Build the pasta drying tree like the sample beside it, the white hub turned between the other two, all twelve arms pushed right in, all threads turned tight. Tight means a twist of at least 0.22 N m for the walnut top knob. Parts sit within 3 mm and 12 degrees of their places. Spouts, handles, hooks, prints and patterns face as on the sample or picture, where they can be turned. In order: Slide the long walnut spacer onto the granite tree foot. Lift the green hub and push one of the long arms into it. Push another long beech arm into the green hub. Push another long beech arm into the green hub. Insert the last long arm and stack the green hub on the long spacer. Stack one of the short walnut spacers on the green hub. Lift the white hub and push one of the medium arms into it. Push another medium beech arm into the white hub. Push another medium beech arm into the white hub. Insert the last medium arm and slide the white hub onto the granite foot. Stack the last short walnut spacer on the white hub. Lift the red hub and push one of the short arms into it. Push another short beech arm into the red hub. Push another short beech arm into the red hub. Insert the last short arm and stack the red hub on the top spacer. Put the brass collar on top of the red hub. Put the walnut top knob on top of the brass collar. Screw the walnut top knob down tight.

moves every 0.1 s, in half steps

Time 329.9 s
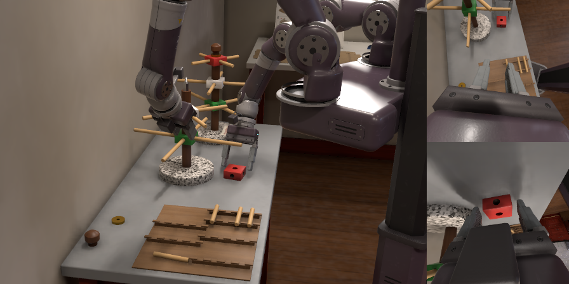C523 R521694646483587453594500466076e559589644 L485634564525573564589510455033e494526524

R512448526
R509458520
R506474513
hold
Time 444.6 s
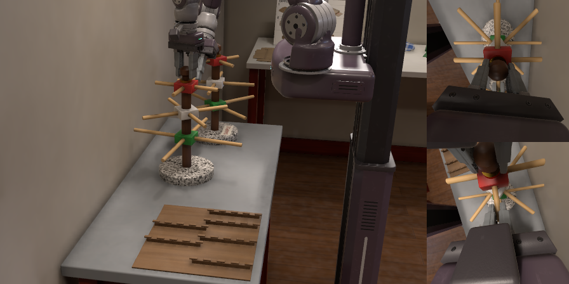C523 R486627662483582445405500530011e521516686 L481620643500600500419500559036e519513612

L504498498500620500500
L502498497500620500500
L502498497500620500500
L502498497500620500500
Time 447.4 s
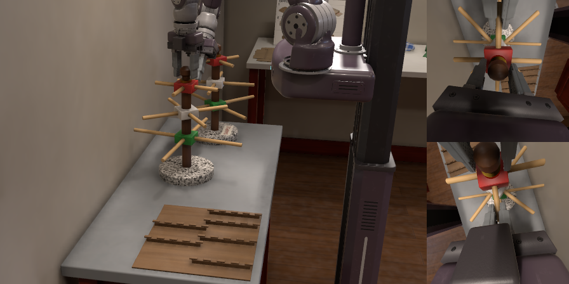C523 R486627662483582445405500530011e521516686 L480620643500600499593500464046e518514611

L504498498500380500500
L503498499500380500500
L503498499500388500500
L503498499499430502500
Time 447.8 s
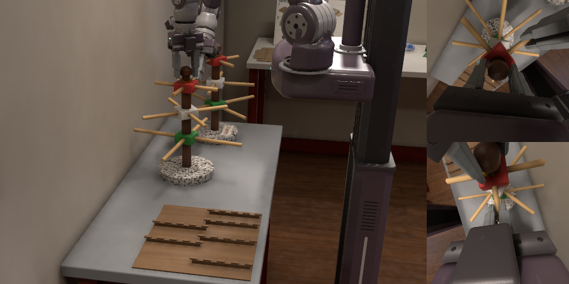C523 R486627662483582445405500530011e521516686 L480620643501600500587500549046e518513611

L504498498499476502500
hold
hold
L501500498502550501485
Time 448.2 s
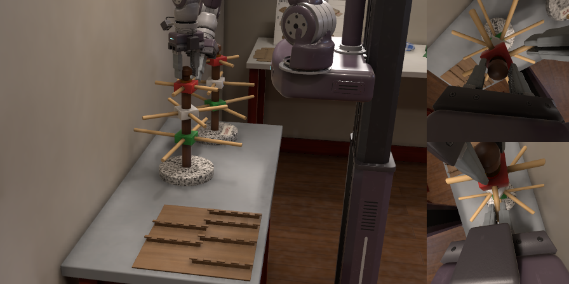C523 R486627662483582445405500530011e521516686 L481620643500600499581501558046e519513611

L499500497502600501500
L501498498500618500500
L501498498500620500500
L500498500500620500493
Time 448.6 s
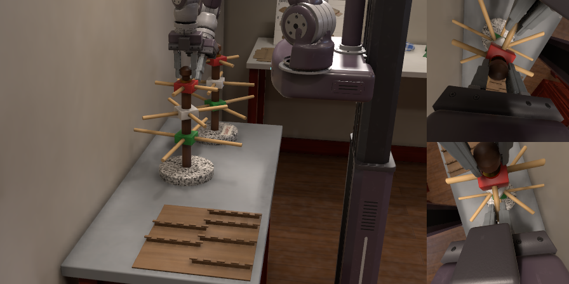C523 R486627662483582445405500530011e521516686 L480620642500600500598500481036e519513611

L500498500500620500500
L502498501500620500500
L503498499500620500500
L503498499500620500500
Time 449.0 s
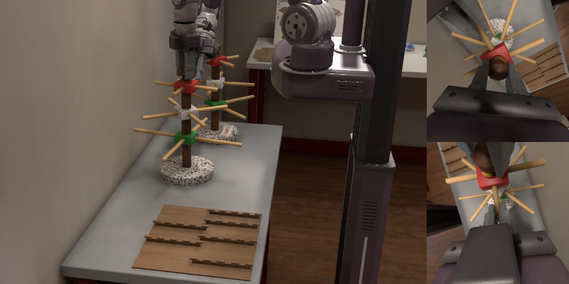C523 R486627662483582445405500530011e521516686 L480620643500600500547500412036e518514611

L503498499500620500500
L503498499500620500500
L504498500500618500500
L504498500500618500500
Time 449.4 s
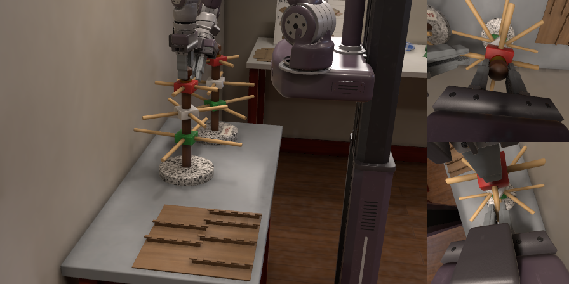C523 R486627662483582445405500530011e521516686 L480620643500600500461500408036e518514612

L506498499500620500500
L506498499500620500500
L504498498500620500500
L504498498500620500500
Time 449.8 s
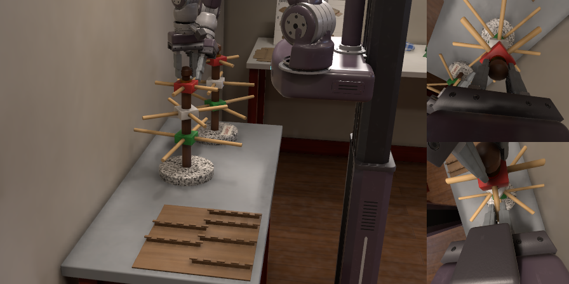C523 R486627662483582445405500530011e521516686 L480620643500600500404500474036e519514612

L505498496500620500500
L505498496500620500500
L505498496500620500500
L503498495500620500500
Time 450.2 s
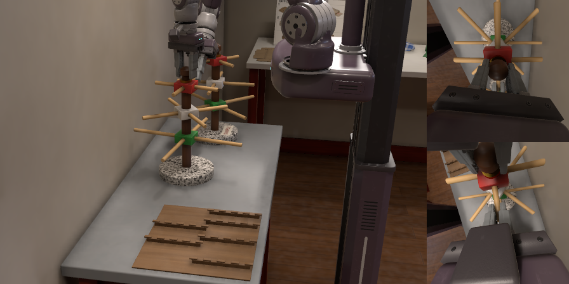C523 R486627662483582445405500530011e521516686 L481620643500600500419500559036e519514612

L503498495500620500500
L502498497500620500500
L502498497500620500500
L500498496500618500500
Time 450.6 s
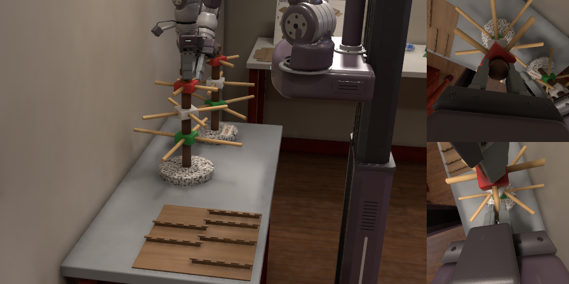C523 R486627662483582445405500530011e521516686 L481620643500600499496501600036e519514612

L500498496500602500510
L501498498500522500500
L501498498500432500500
L503500499500388500500
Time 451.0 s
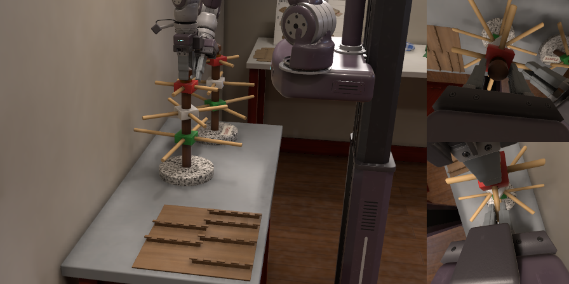C523 R486627662483582445405500530011e521516686 L481620643500600499513501599046e519514612

L503500499500380500500
L503498499500380500500
L500498500499380502500
L500498500499380502500
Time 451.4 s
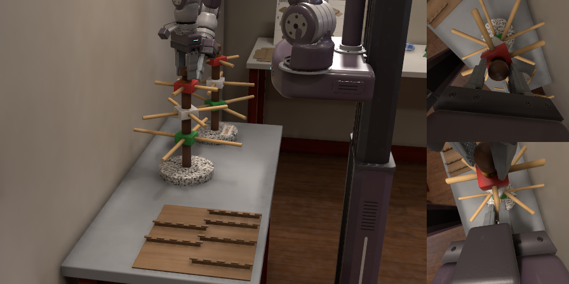C523 R486627662483582445405500530011e521516686 L481620643500600499431500572046e519514612

L501498498500380500500
L501498498500380500500
L501498498500380500500
L501498498500382500500
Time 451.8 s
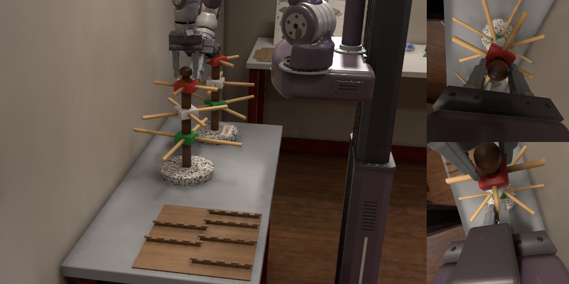C523 R486627662483582445405500530011e521516686 L480620643500600499400500491046e519514612

L501498498500380500500
L501498498500380500500
L501498498500380500500
L502500497500380500500
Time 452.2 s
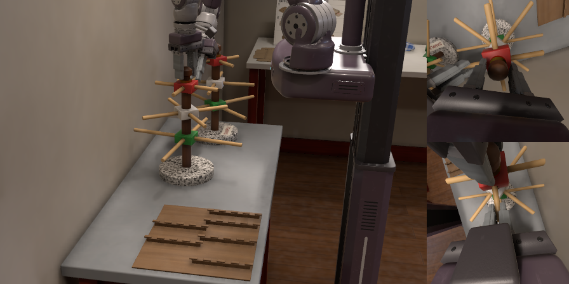C523 R486627662483582445405500530011e521516686 L480620643500600499445500417046e518514612

L502500497500382500500
L502498497500382500500
L502498497500380500500
L502498497500380500500
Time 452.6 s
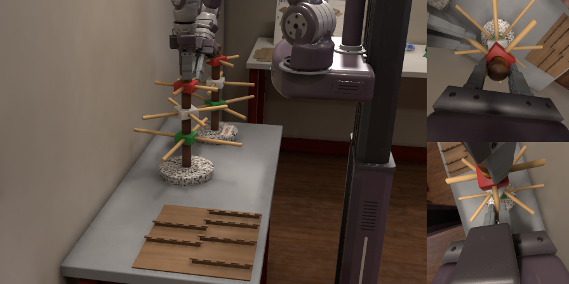C523 R486627662483582445405500530011e521516686 L480620643500600499530499405046e518514612

L502498497499380502500
L502498497499380502500
L504498498502380501500
L504498498502380501500
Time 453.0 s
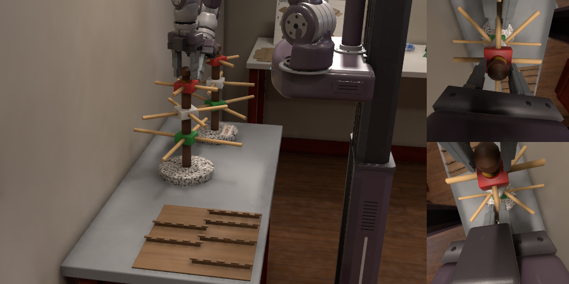C523 R486627662483582445405500530011e521516686 L480620642500600500593500464046e518514611

L503498499500380500500
L503498499500380500500
L503498499500398500460
L504500498500480500460
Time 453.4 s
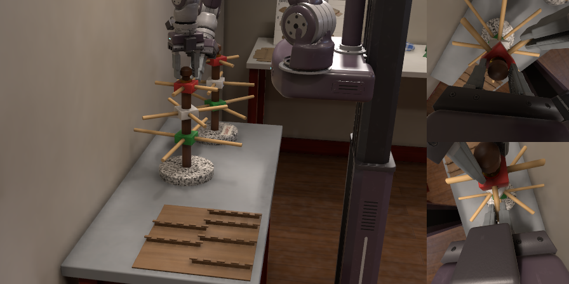C523 R486627662483582445405500530011e521516686 L481620643500600500589500546046e519514611

L501500498500568500460
L501500498500612500490
L501500498500622500490
L501500498500620500490
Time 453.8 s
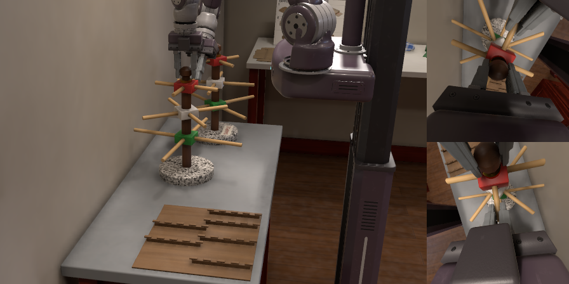C523 R486627662483582445405500530011e521516686 L480620643500600499598500481036e518514612

L501500498502620501500
L501500498502620501500
L501500498500620500500
L503500499500620500500
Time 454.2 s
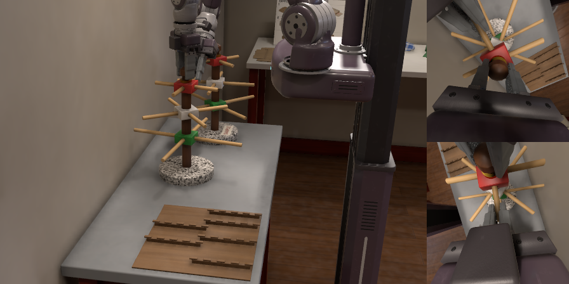C523 R486627662483582445405500530011e521516686 L480620643500600499556499417036e518514612

L503500499502620501500
L503500499502620501500
L503500499500620500500
L503500499500620500500
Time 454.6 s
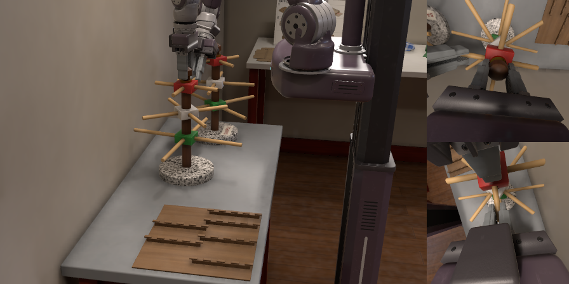C523 R486627662483582445405500530011e521516686 L480620643500600499460499408036e518514612

L503500499501620498500
R503498499500500500500 L504500498501620498500
L504500498500620500500
L504498498500620500500
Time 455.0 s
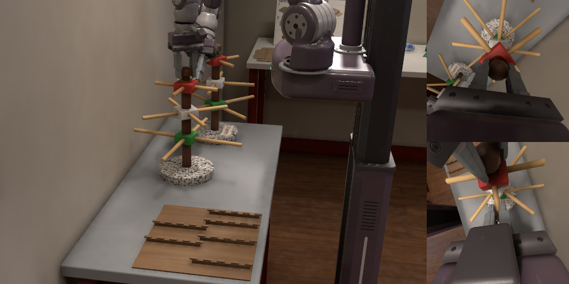C523 R486627662482582445405500531011e521516686 L480620643500600499404499473036e519514612

L504498498501620498500
L504498498500622500500
L504498498500622500500
L505498496500620500500
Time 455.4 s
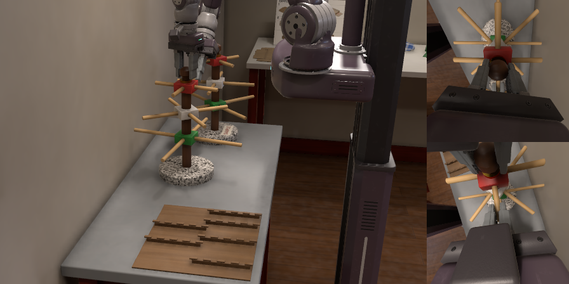C523 R486627662482582445405500531011e521516686 L481621643500600500419500558036e519514612

L503498495500622500500
L502498497500624500500
L504500498500624500500
L505500496500622500500
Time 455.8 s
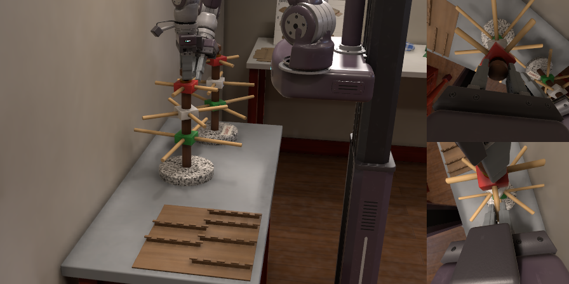C523 R486627662483582445405500530011e521516686 L481620643500600500494500600037e519514612

L503500495500614500500
L502500497500574500500
L502500497500530500500
hold
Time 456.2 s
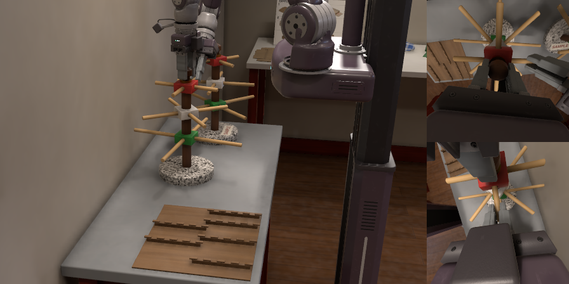C523 R486627662483582445405500530011e521516686 L481620643500600500546500589036e519514611

hold
R502498497500500500517 L502498497500502500520
hold
hold
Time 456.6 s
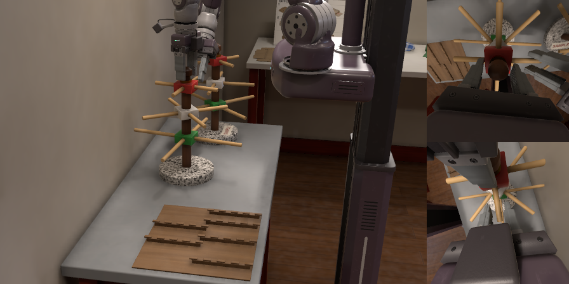C523 R486627662483582445405500531028e521516686 L481620643500600500546500589056e519514611

hold
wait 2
R503498499 L503496499
R503492502 L503484499
R503482507500498500500 L503468499
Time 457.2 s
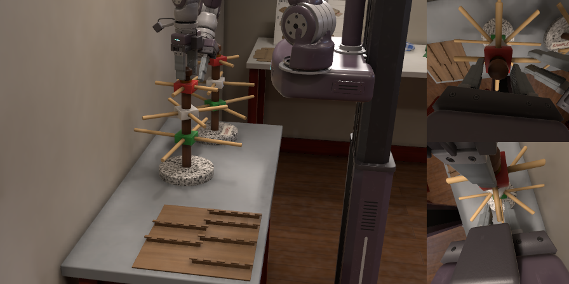C523 R486627662483582445405500530028e522515686 L481619643500600500547500588056e519513611

R503472511500496500500 L503446499
R502462515502494501500 L502430497
R504454521502494501500 L502438497
R504448524500494500500 L501456498
